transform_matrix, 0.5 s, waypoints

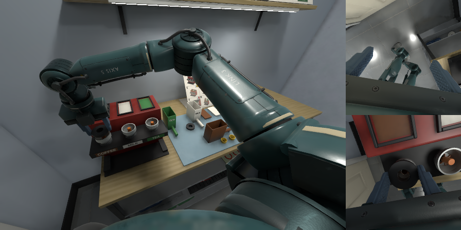R 500 3 227, 17 -4 -98, -20 -98 1, 53. L 340 400 350, 0 -1 -100, 65 -76 1, 110. Base. Head -34 38. Camera 101 -48 529, 65 -44 -62, -56 -83 0
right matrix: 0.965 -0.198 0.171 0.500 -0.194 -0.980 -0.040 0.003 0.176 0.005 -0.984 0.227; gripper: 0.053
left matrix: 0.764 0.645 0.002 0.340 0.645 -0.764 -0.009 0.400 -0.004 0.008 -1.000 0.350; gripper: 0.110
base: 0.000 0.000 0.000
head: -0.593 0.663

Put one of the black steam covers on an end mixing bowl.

right matrix: 0.965 -0.198 0.171 0.500 -0.194 -0.980 -0.039 0.003 0.175 0.005 -0.984 0.210; gripper: 0.043
head: -0.591 0.662
